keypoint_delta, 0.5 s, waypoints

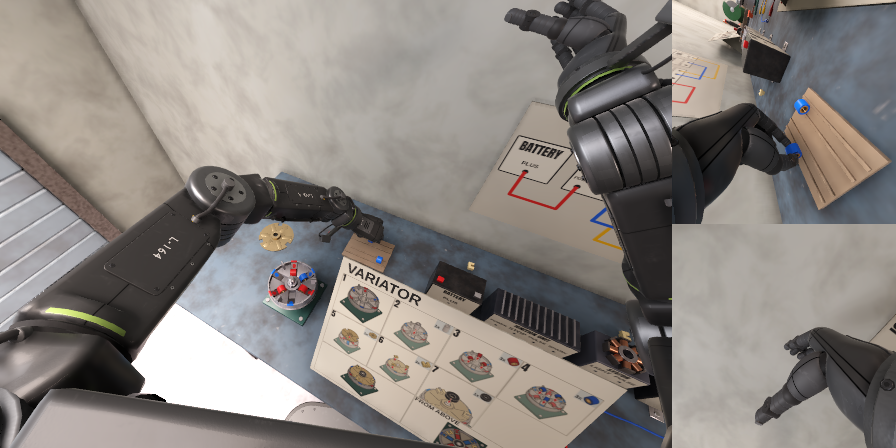R 239 87 385, -51 -17 84, 86 -4 51, 81, tips 13 -10 103, 18 89 104, 3 90 105, -11 90 102, -24 88 86. L 102 631 445, 20 90 40, -90 0 44, 5, tips 13 -26 105, 13 -50 106, 5 -36 62, -8 -34 55, -18 -33 50. Base. Camera 674, 0 78 62, 100 0 0

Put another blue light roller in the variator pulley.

R499500500500499499500499499 L435390463473513466468510490t501488496i502511495m500500495r500500497l502500497 B500500500
